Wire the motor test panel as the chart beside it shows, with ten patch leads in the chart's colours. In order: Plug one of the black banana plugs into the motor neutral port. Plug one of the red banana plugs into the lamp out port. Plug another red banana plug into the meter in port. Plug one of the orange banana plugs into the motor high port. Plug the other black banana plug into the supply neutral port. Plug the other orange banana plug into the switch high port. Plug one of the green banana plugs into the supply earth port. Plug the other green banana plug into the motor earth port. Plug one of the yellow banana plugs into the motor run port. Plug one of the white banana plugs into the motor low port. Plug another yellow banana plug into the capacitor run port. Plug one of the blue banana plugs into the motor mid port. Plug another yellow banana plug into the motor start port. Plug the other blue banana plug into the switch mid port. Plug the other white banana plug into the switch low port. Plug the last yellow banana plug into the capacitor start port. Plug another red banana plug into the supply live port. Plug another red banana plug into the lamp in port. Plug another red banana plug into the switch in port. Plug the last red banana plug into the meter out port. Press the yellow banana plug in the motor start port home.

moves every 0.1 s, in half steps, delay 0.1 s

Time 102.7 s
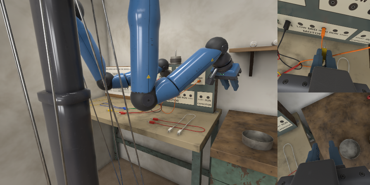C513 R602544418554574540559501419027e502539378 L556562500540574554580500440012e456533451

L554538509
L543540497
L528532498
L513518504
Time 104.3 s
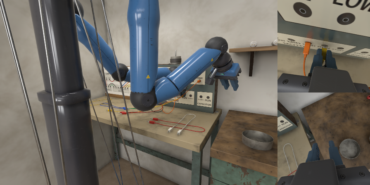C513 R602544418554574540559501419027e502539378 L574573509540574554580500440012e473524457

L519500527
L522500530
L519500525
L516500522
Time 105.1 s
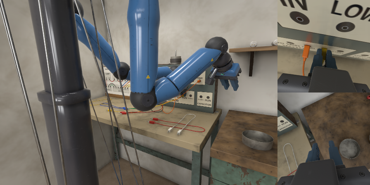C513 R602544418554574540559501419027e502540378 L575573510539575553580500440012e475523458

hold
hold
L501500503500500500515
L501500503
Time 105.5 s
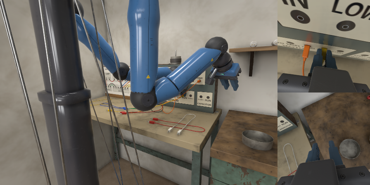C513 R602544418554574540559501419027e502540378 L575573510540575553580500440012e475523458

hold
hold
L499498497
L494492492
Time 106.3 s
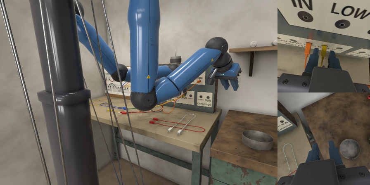C513 R602544418554574540559501419027e502539378 L572569507540575553580500440027e471525456

L450466425500516500500
L459482430500530500500
L475498442500544500500
L484510451500550500500
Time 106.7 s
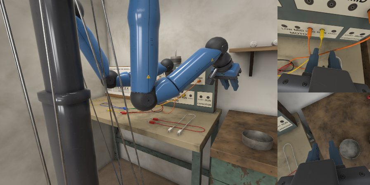C513 R602544418554574540559501419027e502539378 L563562492547574548572499430027e458533450

L489512457500550500500
L490512459500550500500
L490512459500550500503
L490512459500550500500
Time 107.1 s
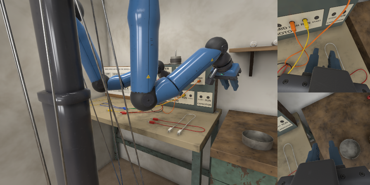C513 R602544418554574540559501419027e502539378 L560564482561574526540500408027e447536449

L490512459500550500500
L490510459500550500500
L490512459500550500500
L490512459500550500500
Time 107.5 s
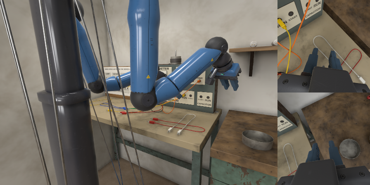C513 R602544418554574540559501419027e502539378 L558567472567574501502500400030e443538450

L490512459500550500500
L491512457500550500500
L488512458500550500500
L488510458500550500500
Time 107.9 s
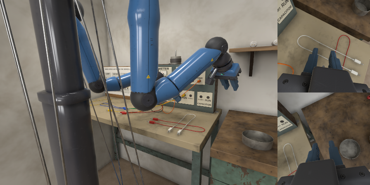C513 R602544418554574540559501419027e502539378 L555569463563574476464500407030e444537451

L490510459500550500503
L490512459500550500500
L490512459500550500500
L488512458500550500500
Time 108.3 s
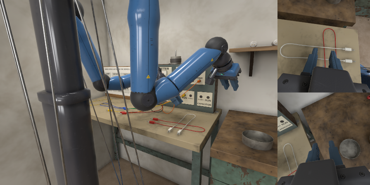C513 R602544418554574540559501419027e502539378 L553572454549574454432500427033e449536454

L488510458500550500500
L490510459499550502500
L490510459499548502500
L490510459500548500500
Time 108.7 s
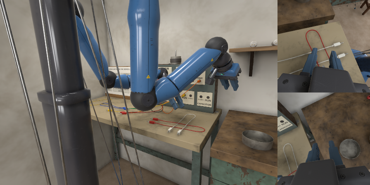C513 R602544418554574540559501419027e502539378 L551575444528574439409500459033e458532456

L487512460500550500500
L487514460500550500500
L489518461500548500503
L490532465500542500500
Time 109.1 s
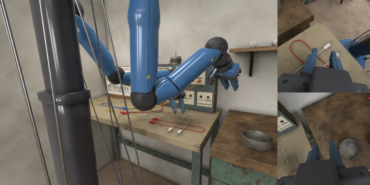C513 R602544418554574540559501419027e502539378 L548578435503574433400500496033e469527456

L494542473500534500500
L497540484502518501500
L499528496
L497516501501500498500
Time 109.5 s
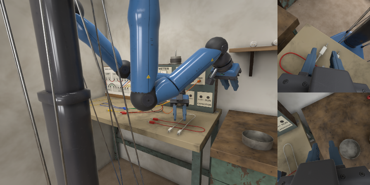C513 R602544418554574540559501419027e502539378 L547586429486574434402500521036e480519454

hold
L500500500500500500500
hold
hold
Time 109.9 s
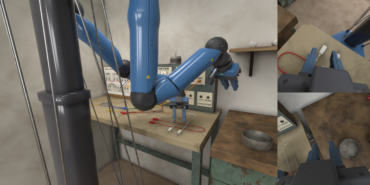C513 R602544418554574540559501419027e502539378 L546588429486574434402500521036e480519454

L497510489
L494522479
L493534475502500501500
L495538477
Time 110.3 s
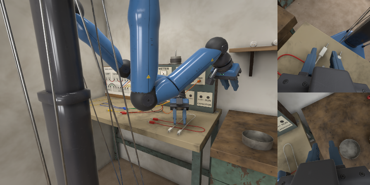C513 R602544418554574540559501419027e502540378 L546590427486574434402500521036e480519453

L497532484
L500524494501498498464
hold
L500502500500500500500
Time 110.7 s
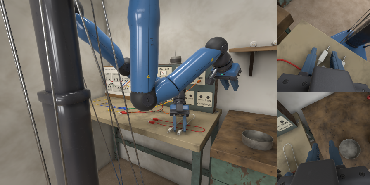C513 R602544418554574540559501419027e502539378 L545597423486574435402500521036e483517452

hold
hold
hold
L500498500
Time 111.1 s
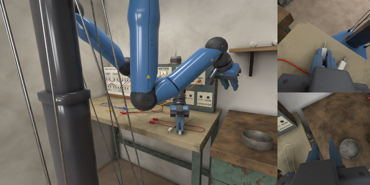C513 R602544418554574540559501419027e502539378 L545598423486574435402500521012e484516452

L498488499
L499474502
L499450504500496500500
L497432510500490500500
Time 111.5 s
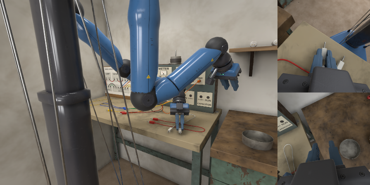C513 R602544418554574540559501419027e502539378 L546591424487575435402500519012e478521452

L492438525500474500500
L489456541497458501500
L487472548497452501500
L488484551498450499500
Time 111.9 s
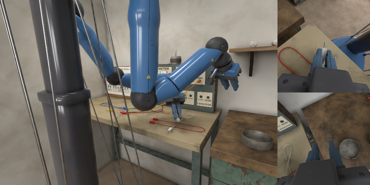C513 R602544418554574540559501419027e502540378 L544582430502575434400500497012e467528453

L489490549498450499500
L489490547500450500500
L489490547500450500500
L489490549500450500500
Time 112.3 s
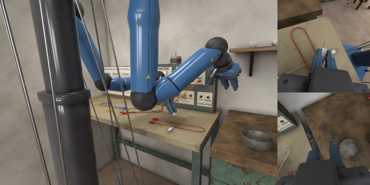C513 R602544418554574540559501419027e502539378 L541579441527574439409500459012e451535453

L489490549500450500500
L489490549500450500500
L489490549500450500500
L489490549500450500500
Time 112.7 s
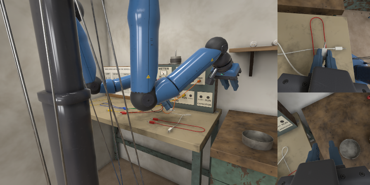C513 R602544418554574540559501419027e502539378 L539577452548574454432500427012e438538450

L489490549500450500500
L489490549500450500500
L489488549503450499500
L489488549503450499500
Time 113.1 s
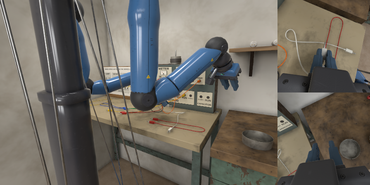C513 R602544418554574540559501419027e502539378 L536574463562574476465499407012e428540446

L489490547500450500500
L489490547500450500500
L489490549500450500500
L489490549500450500500
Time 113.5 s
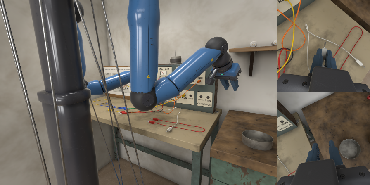C513 R602544418554574540559501419027e502539378 L533572474567574502503500400012e421540443

L489490549500450500500
L489490549500450500500
L488488551500450500500
L488488551500450500500
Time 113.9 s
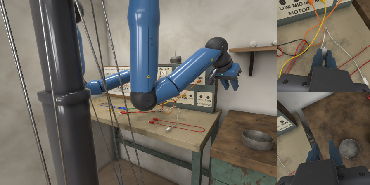C513 R602544418554574540559501419027e502539378 L531570485561574527540500408012e420540443

L490490551500450500500
L494492557500450500500
L509496570500454500500
L526504582500462500500
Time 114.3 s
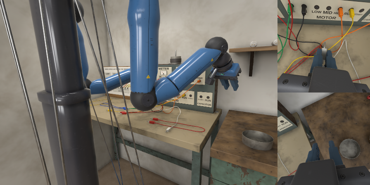C513 R602544418554574540559501419027e502539378 L529568498547574548571500430012e426540445

L541510582500478500500
L550514575
L550516566
L541516555
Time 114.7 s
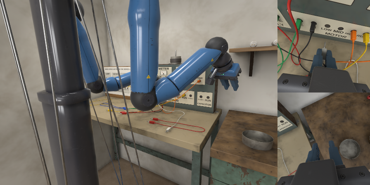C513 R602544418554574540559501419027e502539378 L539570516540574554581500441012e441538452

L526514536
L515510519
hold
hold
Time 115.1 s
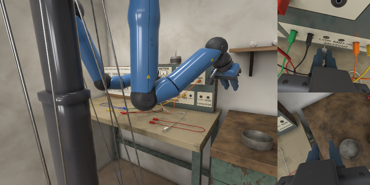C513 R602544418554574540559501419027e502539378 L544573523540574554580500441012e449535457

hold
L500500500
L502500501
L506500506
L512500514499500502500
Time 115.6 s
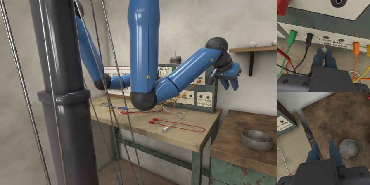C513 R602544418554574540559501419027e502539378 L544573523540574554580500440012e449535457

L514500517
L514498517
L514500517
L515500519
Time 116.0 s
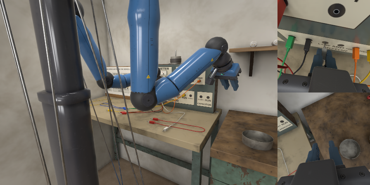C513 R602544418554574540559501419027e502539378 L547573526539575553580500441012e453534459

L517500520
L516500522
L521502528
L523502533
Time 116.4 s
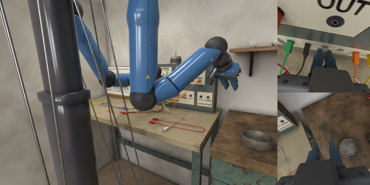C513 R601544417554574540559501419027e502539378 L548573529539576553580500441012e456532461

hold
L518500523
L511500512
L501500503
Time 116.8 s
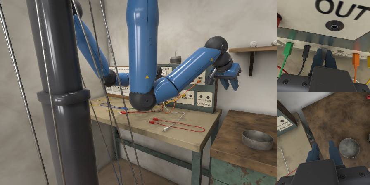C513 R601544417554574540559501419027e502540378 L549573529538576552580500440012e456532462

L500500500
hold
hold
L503500503503500499500
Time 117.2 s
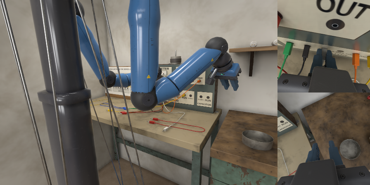C513 R602544418554574540559501419027e502540378 L549573529539575553580500440012e455532461

hold
R499502504 L501500503503500499515
R486504510497494501500
R468506521494484505500 L500498500
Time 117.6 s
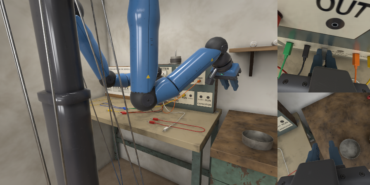C513 R602544418554574540559501419027e502539378 L549573529539575553580500440012e455532461

R440514538491472510500 L497492495
R414520552488462513497 L490484486
R401522561486458512500 L479470472
R395522565486454512500 L467458458
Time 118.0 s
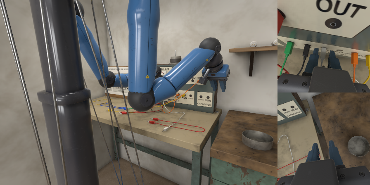C513 R589547426541580544574499432027e499539376 L548572528540574554580500440027e454533460

R393520567486452510500 L454456441
R392516569487450508500 L441464429500504500500
R390508570492450506500 L429478427500510500500
R390500570497450503500 L417494432498514499500
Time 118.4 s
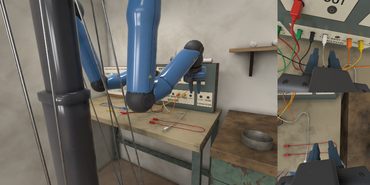C513 R566552441519587545593499463024e499539372 L538563515541574553579500439027e443537453

R389492572499448502500 L411504436497520501500
R391484572506448502500 L410508440499522502500
R393476571512450502500 L410508440500522500500
R396472570514450502500 L411508438500522500500
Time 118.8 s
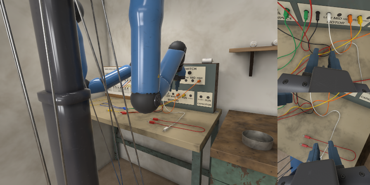C513 R541550457500588548600500500024e504539370 L519562501547575547570500429027e421540443

R396468570515450505500 L411508438500522500500
R396466570517452507500 L410510440500522500500
R394466569518452508500 L410510440500522500500
R393468571518452510500 L411508438500522500500
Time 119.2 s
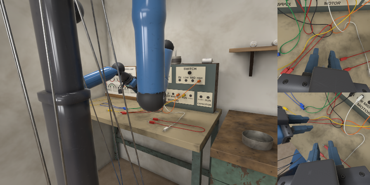C513 R518544472479582553593500537024e509540377 L499564487555575538557500418027e396535431

R393478571513454511500 L411508438500522500500
R397492568512456510500 L412510440499522502500
R407506561508464507500 L421508445499520502500
R418518554506472506500 L431506453500518500500
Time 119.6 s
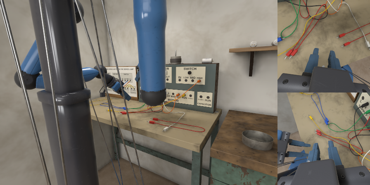C513 R495540487455574550574500567024e511539391 L479566473560575528542500409027e375520415

R420530552505474506500 L445506462500514500500
R420544554503476503500 L461504471500510500500
R422558555502480501500 L478502483500508500500
R425570552500486500500 L494500494
